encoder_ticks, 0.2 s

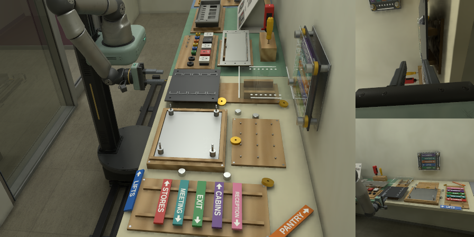R joints 104 62 20 134 90 72 -104, 305 -298 65, 100 0 0, 0 0 -100, 34. Torso joints 539. Base. Camera 602 -1567 786, -15 79 -59, 99 14 -7
3230,2758,2279,3572,3078,2863,863,34,539,0,0,2048

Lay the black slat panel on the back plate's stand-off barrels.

3214,2799,2276,3539,3083,2859,853,34,539,0,0,2048
